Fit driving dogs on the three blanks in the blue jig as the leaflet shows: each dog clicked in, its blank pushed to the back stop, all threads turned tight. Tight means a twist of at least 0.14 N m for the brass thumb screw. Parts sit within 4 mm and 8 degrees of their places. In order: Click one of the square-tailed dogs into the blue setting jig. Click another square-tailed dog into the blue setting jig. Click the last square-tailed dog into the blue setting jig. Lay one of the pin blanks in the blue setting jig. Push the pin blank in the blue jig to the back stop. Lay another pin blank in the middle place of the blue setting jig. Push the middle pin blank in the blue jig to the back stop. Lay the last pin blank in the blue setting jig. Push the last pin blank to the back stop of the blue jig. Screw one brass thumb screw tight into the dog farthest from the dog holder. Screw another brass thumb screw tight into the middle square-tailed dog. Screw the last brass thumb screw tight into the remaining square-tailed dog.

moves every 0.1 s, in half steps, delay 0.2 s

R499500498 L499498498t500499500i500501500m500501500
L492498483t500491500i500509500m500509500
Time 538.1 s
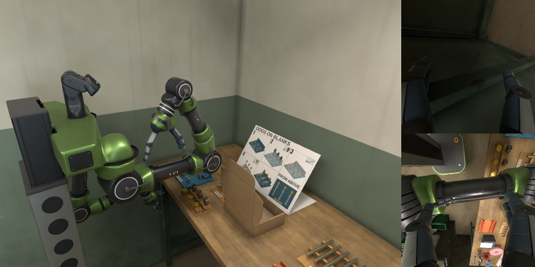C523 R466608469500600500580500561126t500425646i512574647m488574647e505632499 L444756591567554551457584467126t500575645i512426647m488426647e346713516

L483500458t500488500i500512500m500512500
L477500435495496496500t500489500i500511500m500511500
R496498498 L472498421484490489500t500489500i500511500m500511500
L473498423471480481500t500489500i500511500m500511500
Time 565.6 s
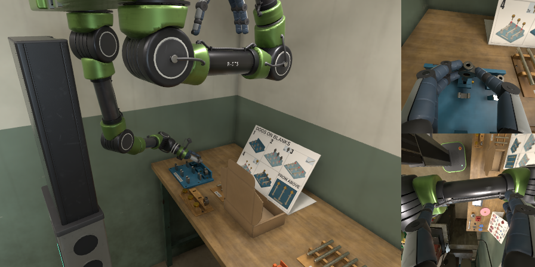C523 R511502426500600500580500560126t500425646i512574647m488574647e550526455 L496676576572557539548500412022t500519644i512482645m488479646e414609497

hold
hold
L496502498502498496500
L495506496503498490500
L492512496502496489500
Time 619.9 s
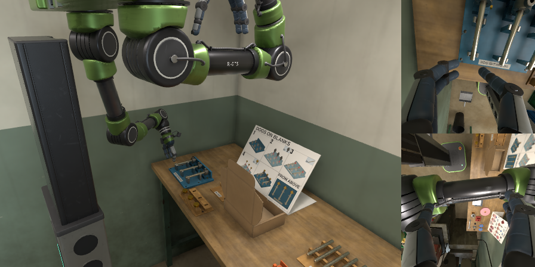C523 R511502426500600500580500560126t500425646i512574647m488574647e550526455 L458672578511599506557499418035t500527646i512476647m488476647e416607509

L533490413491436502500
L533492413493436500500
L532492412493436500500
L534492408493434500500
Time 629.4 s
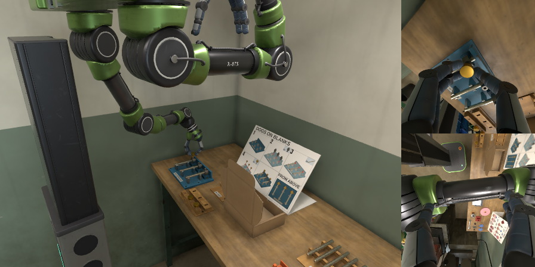C523 R511502426500600500580500560126t500425646i512574647m488574647e550526455 L488673593493600503595508470017t500517645i512483647m488484646e431600523

L495502494511638512500
L495502494513638510500
L495504496513638508500
L493504498514638505500
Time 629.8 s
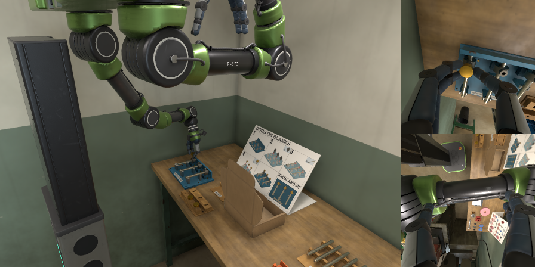C523 R511502426500600500580500560126t500425646i512574647m488574647e550526455 L488674593494599515546516412016t500516645i512483647m488483646e436595529

L493502500511638502500
L493502500507638500500
L494502502506638501500t500492498i500511496m500509497
L495502504503638500500
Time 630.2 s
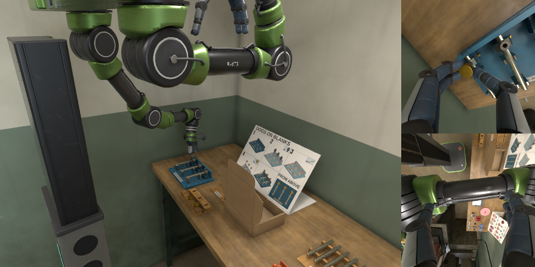C523 R511502426500600500580500560126t500425646i512574647m488574647e550526455 L487674592510597521461523411016t500516644i512482647m488483647e439594529

L498502504503638500500
L498502504503638500500
L501502504503638500500
L501502504503638500500
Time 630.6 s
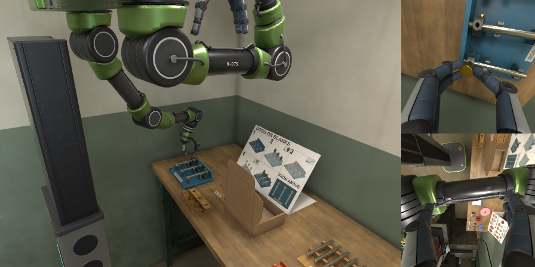C523 R511502426500600500580500560126t500425646i512574647m488574647e550526455 L486674593522597510414524455016t500516644i512482647m488483647e439595528

L502502503503638500500
L504502502503638500500
L504502502504640499500
L506502501504640499500
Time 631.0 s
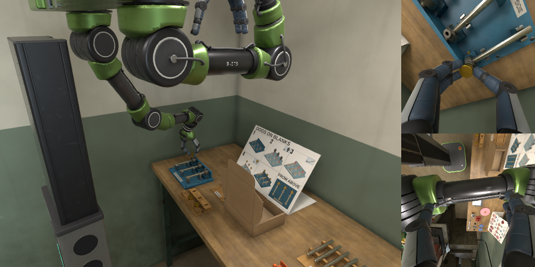C523 R511502426500600500580500560126t500425646i512574647m488574647e550526455 L487674594522597489411524538016t500516644i512482647m488483647e439596526

L506502498503638498500
L506502498502638499500
L508504497502638499500
L506504495502634499500
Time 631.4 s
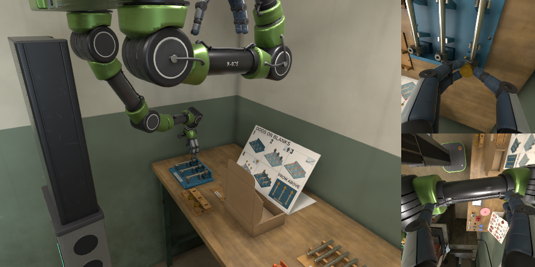C523 R511502426500600500580500560126t500425646i512574647m488574647e550526455 L487674594510597478456524587017t500517644i512483647m488483647e438597524

L505504494502620499500
L504504495500598497500
L501502494500564497500
hold
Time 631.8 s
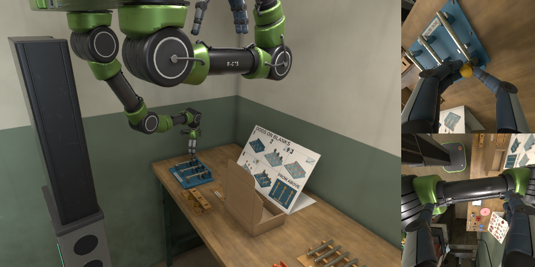C523 R511502426500600500580500560126t500425646i512574647m488574647e550526455 L488674594493597477526524594016t500517644i512483647m488483647e436598523

L499502496
L499504496500504500500
hold
hold
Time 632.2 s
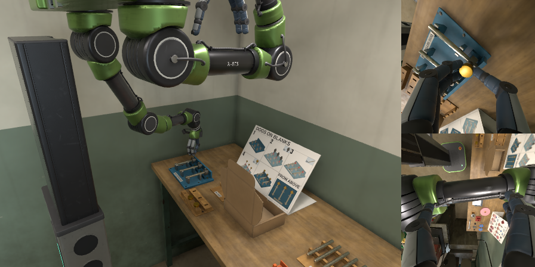C523 R511502426500600500580500560126t500425646i512574647m488574647e550526455 L488674594489597480545523586016t500516644i512483647m488483647e435599522

Lt500496499i500506498m500505498
L496502495498494501500t500501500i500501500m500501500
L496502495497470500500t500502500i500499500m500499500
L495502496497440500500t500503500i500497500m500497500
L493502498500404500500t500503500i500496500m500496500
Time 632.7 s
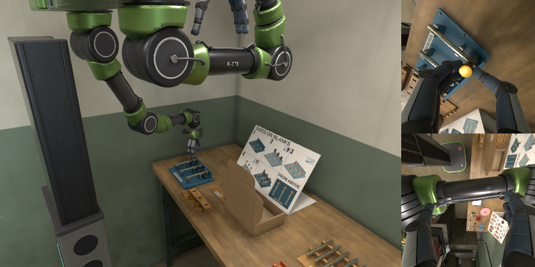C523 R511502426500600500580500560126t500425646i512574647m488574647e550526455 L488674594489597479544523587018t500518645i512482647m488482647e435599522

L493500498500378500500i500496500m500496500
L493498498501362502500t500502500
L493496498501356502500
L493496498501354502500
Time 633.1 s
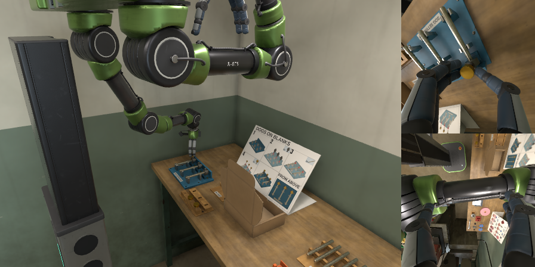C523 R511502426500600500580500560126t500425646i512574647m488574647e550526455 L488675594500597475502525597025t500521645i512479647m488479647e436598522

L493498498501354502500
L495498496501354502500
L496498495501354502500m500499500
L496498495500354503500
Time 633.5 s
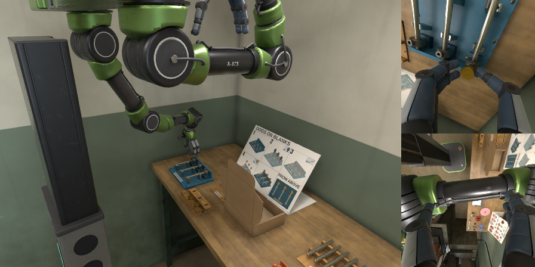C523 R511502426500600500580500560126t500425646i512574647m488574647e550526455 L487674593520597485423525559028t500522645i512477647m488478647e438597524

L497498492498354501500t500501500
L497498492498354501500i500500499
L500498493498354501500
L501496494498354501500t500501501
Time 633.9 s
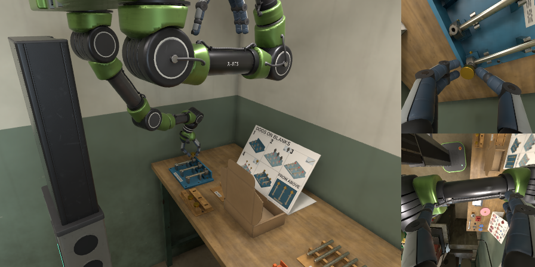C523 R511502426500600500580500560126t500425646i512574647m488574647e550526455 L487674593524597504405524482029t500523645i512477647m488477647e439595527

L501498494498354501500
L501498494498354501500
L502498493500354500500
L504498495499352498500
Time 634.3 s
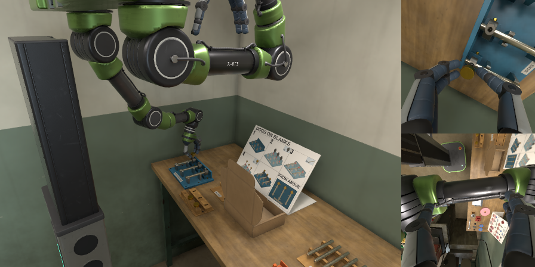C523 R511502426500600500580500560126t500425646i512574647m488574647e550526455 L488674593513597521449524417030t500524646i512477646m488477647e439594528

L502498496499352498500
L503498498499352498500
L503496500499354498500
L503498500499354498500
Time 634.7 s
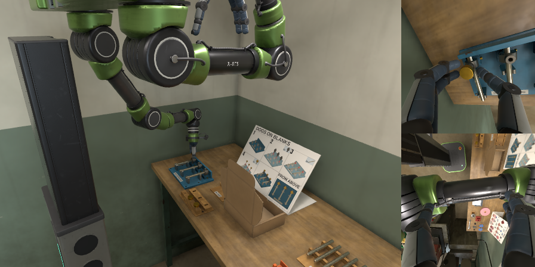C523 R511502426500600500580500560126t500425646i512574647m488574647e550526455 L488674593493597524528525407030t500524646i512477646m488477647e438596527

L503498500499354498500
L501498502500354497500
L501498502500354497500
L500498503502354499500
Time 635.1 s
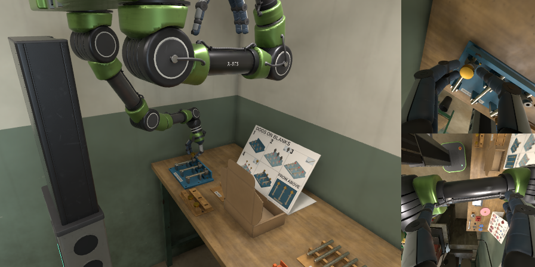C523 R511502426500600500580500560126t500425646i512574647m488574647e550526455 L488674593477597510588525459030t500524646i512477646m488477647e436597525

L500498503502356499500
L500498503502372499500
L500498503503396498500
L501498502503432498500
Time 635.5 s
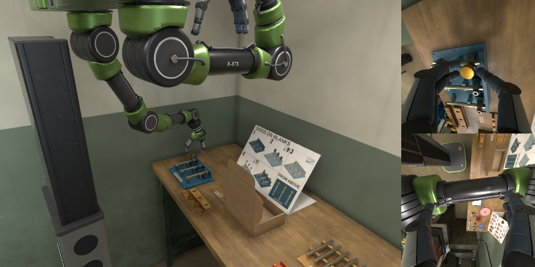C523 R511502426500600500580500560126t500425646i512574647m488574647e550526455 L488674594476597492592525529030t500524646i512477646m488477647e435598524

hold
hold
hold
L498498497
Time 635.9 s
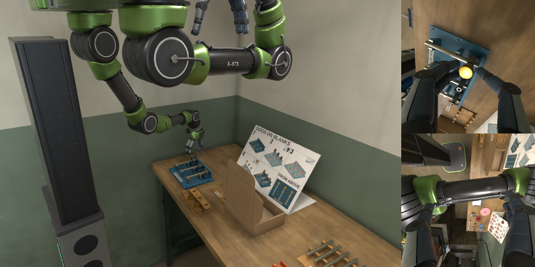C523 R511502426500600500580500560126t500425646i512574647m488574647e550526455 L488674594483597484569523569030t500524646i512477646m488477647e435599522

hold
Lt500494499i500504500m500506499
hold
Lt500494500i500504501m500506500
L498498497500502500500t500496500i500504500m500505500
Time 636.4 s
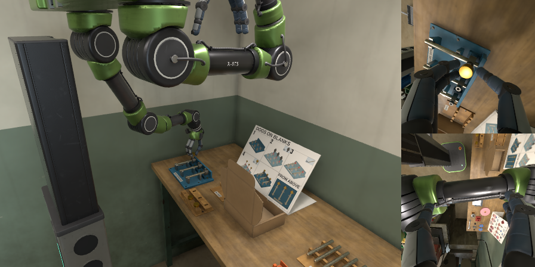C523 R511502426500600500580500560126t500425646i512574647m488574647e550526455 L488674594483597484568523569028t500523646i512478646m488478647e435599522

L499498498500510500500t500501500i500505500m500500501
L499498496500520500500t500496498i500504498m500504498
L499498496498548501500t500490496i500507497m500508497
L501498494498588501500t500489496
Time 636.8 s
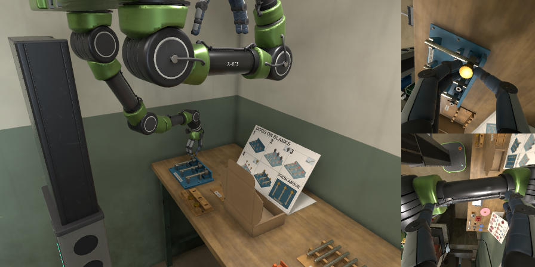C523 R511502426500600500580500560126t500425646i512574647m488574647e550526455 L488674594483597484570523568020t500519646i512482647m488482647e435599522

L502498493500622500500m500506498
L501496492499640498500t500489496i500506498m500507498
L500496490500648497500t500487495i500507497m500508497
L498496491499650498500t500486495i500509497m500509497
